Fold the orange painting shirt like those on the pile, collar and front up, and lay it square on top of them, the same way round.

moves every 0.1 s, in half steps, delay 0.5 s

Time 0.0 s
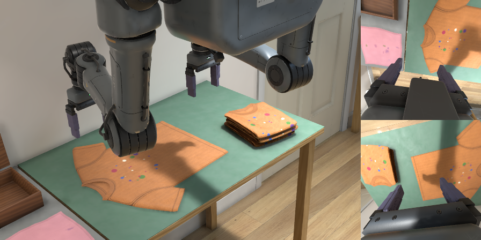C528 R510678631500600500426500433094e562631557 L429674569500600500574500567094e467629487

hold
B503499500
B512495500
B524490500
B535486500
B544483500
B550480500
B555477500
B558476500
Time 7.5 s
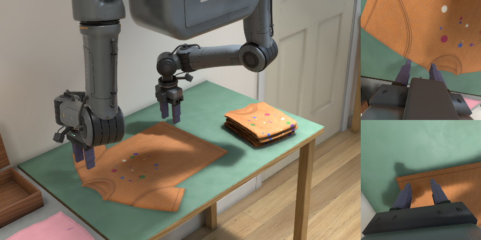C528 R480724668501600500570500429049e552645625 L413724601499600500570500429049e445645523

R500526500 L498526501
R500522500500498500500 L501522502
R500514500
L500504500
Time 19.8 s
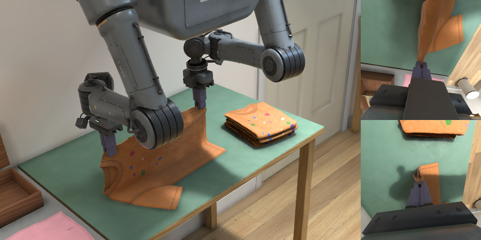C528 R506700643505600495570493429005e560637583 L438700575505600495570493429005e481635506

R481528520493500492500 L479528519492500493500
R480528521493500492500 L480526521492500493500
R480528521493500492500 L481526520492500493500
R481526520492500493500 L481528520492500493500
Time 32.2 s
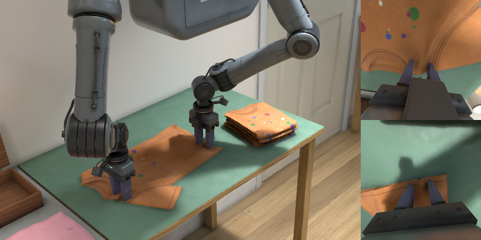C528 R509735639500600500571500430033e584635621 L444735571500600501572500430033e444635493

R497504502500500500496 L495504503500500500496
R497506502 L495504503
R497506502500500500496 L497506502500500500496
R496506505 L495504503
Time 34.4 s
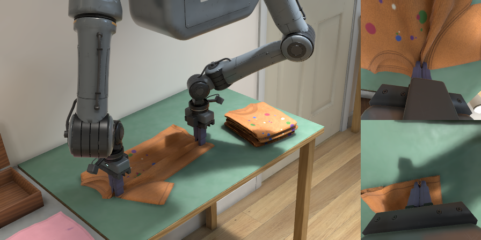C528 R506735642500600500571500430005e581636621 L440735575501600501571500430005e444636496

R487474514 L485474513
R485472518 L480472518
R480470521 L481470520
R478470522 L480470521
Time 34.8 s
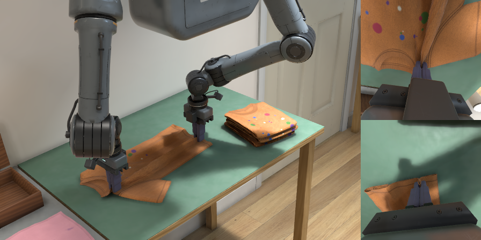C528 R505731644500600499572500430005e581637620 L438731576500600500571500430005e445636496

R478470522 L478468522
R476468523 L477468524
R476466523 L476468523
R476466523 L476466523
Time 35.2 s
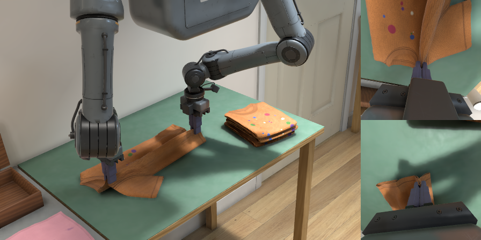C528 R501724648500600499571500430005e577639616 L434724580499600500571500430005e448637498

R476466523 L478466522
R477466524 L476466523
R476468523 L476466523
R478468522 L478468522
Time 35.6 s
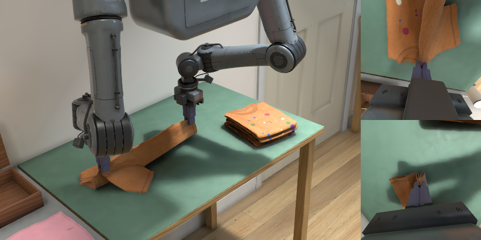C528 R496717653500600499571500430005e568642610 L429717585499600500571500430005e455640503

R478468522502500499500 L478470522
R478470522 L478470522
R480472521 L480472521
R480474518 L480474521
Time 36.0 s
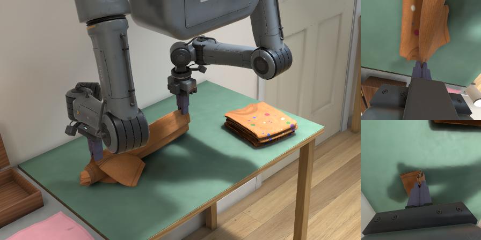C528 R492710657500600499571500430005e559643606 L425710589499600500571500430005e460642510

R480476518 L480476518
R483478519 L482476517
R486480515 L485480513
R488482511 L488484511
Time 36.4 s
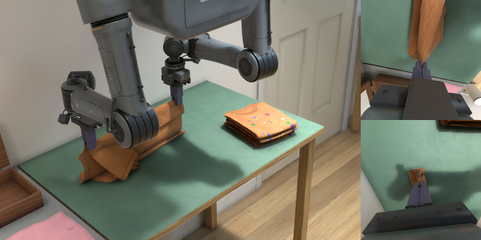C528 R486703662500600500571500430005e546645603 L420703594499600500571501430005e466644521

R490486510 L490486510
R492490509 L492488509
R496494505
hold
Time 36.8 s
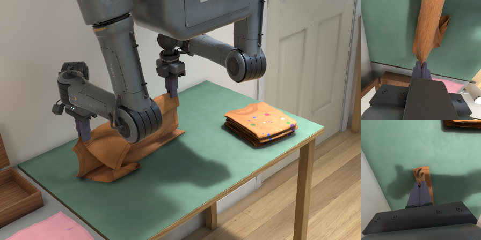C528 R482698666500600500572500430005e539645603 L416698598499600500571500430005e467644528

R500500500
hold
hold
hold
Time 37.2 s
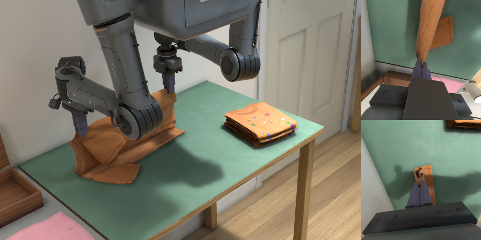C528 R481696668500600500571500430005e536645604 L414695600499600500571500430005e467644531

hold
hold
hold
hold
hold
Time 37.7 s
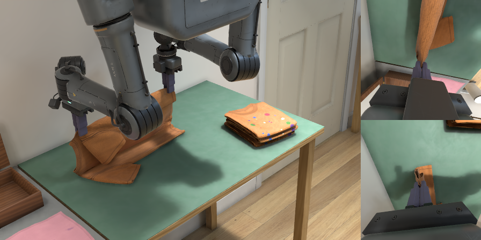C528 R481695668500600500572500430005e536645604 L414696600499600500571500430005e467644531

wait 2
R502504496501500502500 L502504496
R507510492502500503500 L508510493503500501500
R512514489502500503500 L510514490504498502500
R514514488504500502500 L512514489504498502500
R512516489505500504500 L513516486504500502500
R515518487505500504500 L515518487505500504500
R517520486506500506500 L516520484506500506500
R514522485507500508500 L514522485506500506500
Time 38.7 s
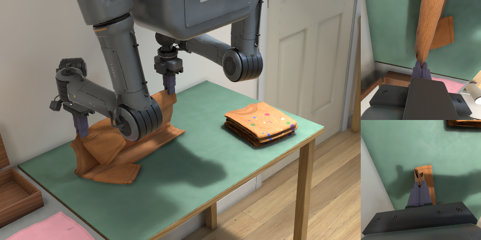C528 R482697666498600501571502430005e540645603 L415697599498600501572502430005e466644527

R514524485507500508500 L516524484507500505500
R517526486507500508500 L516524484508500507500
R518526483507500508500 L518526483509500508500
R517526481508500509500 L518528483509500508500
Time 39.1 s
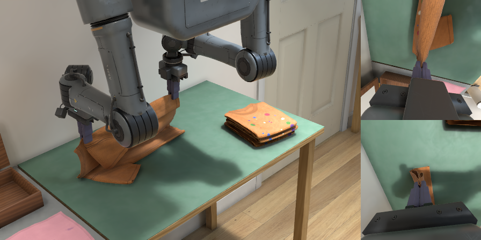C528 R485701663495600505571507430005e551644605 L418701596495600505572507431005e463643517

R517528481508500509500 L518528483508502507500
R520528482508500509500 L521528484508500507500
R520528482508500509500 L521528481509500508500
R520528482508500509500 L519528480509500508500
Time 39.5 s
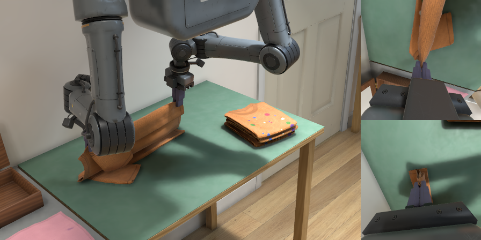C528 R489707660490599511571515431005e571641617 L422707592489599510571515431005e447639501

R518528483510500510500 L518528479510500510500
R518526483511500512500 L520528479510500510500
R521526484510500510500 L519526480510500510500
R519526485510500510500 L520526482510500510500
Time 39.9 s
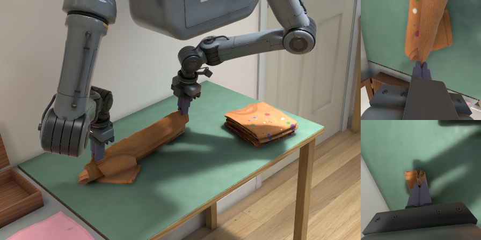C528 R493713656483597516569524432005e586632633 L427713588483597517570524432005e425631494

R516526484510500510500 L518526483510500510500
R516524484510500510500 L516524484509500511500
R516522484509500508500 L515522482508500509500
R517522486507500508500 L516522484507500508500
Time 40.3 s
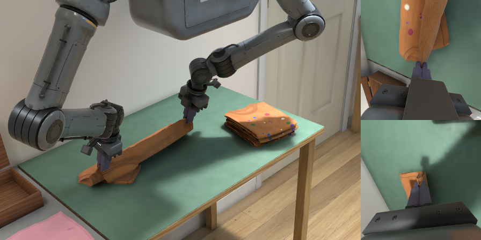C528 R497719652476594523567534434005e591627641 L431719584476594524568534435005e415627495

R513520486507500508500 L514520485507500508500
R514518488507500508500 L514518488507500508500
R512518489506500506500 L511518487506500506500
R510516490506500506500 L512516489506500506500
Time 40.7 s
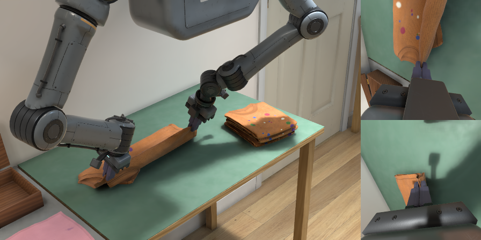C528 R501724648469590530565544437005e592626639 L434724580469590530565543437005e417629497

R508512491505502504500 L510512490506498506500
R509510492504500502500 L509510492
R504506495 L505506497501500502500
R502502499501500502500
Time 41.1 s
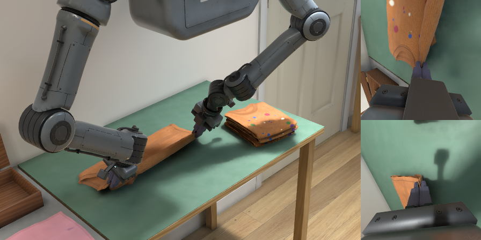C528 R503729645464587534562550439005e593627636 L438729577465587535562549439005e421631498

R500500500
L499500498
hold
hold
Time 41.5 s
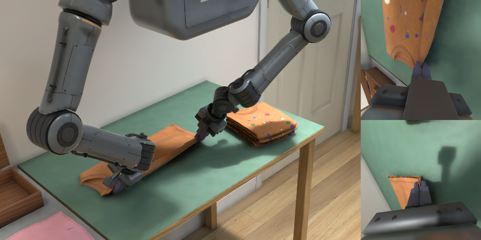C528 R505731644462585537561553441005e593627634 L439731575462585537561553441005e424633498

hold
L499500498
hold
hold
hold
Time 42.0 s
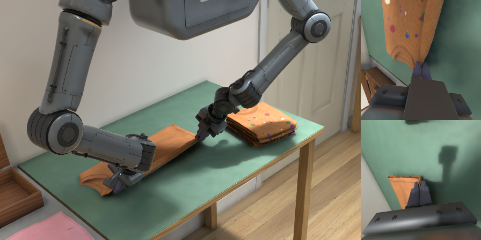C528 R505731644461585537560553441005e593627634 L439731575462585537561553441005e424633498

hold
R500500500502500499509 L500500500500500500509
R500500500501502497519 L502500499500502500519
R501500497
R502500499500500500520 L502500499500500500523
R503500498 L502498499
R505498497 L505498497
R505496493 L506496494
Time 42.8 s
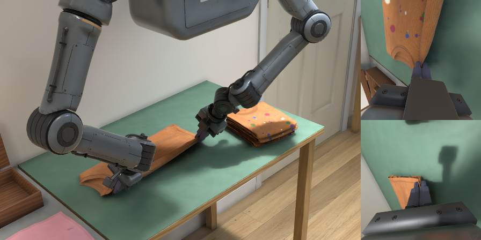C528 R505731644462585537561553441005e592628634 L439731575462585537561553441005e424633498

R507494492 L508494493
R510490490 L510492490
R512486489500500500503 L513488486500500500503
R514484488499500498500 L513484486
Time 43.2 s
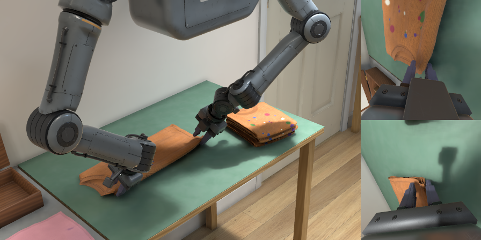C528 R506731643462585537561553441028e593627633 L440731575463585537561553440028e424632498

R512482489496500498506 L512480489498500497506
R508476491494500494500 L511476491494500494500
R508474493492500491505 L509474492491500492504
R506472494490500490500 L506474494490500490500
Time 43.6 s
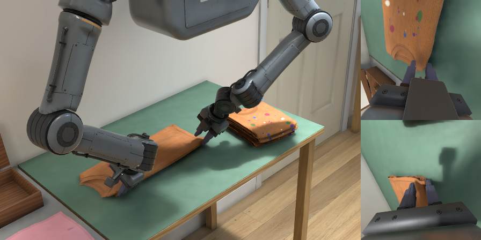C528 R507729641462585537561553441028e595626633 L442729573463585537561553440028e425632496

R504472495489500488500 L502474496489500488500
R502482499 L502482499
L500494500
hold
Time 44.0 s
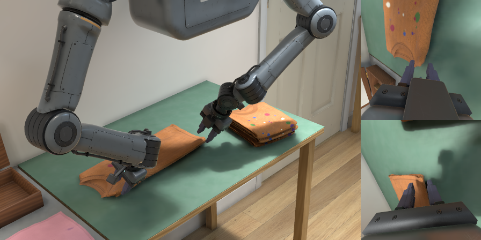C528 R510724639465587534563549439038e598623635 L444724570465587534562549439038e423630494

hold
hold
hold
R500496500 L500496500
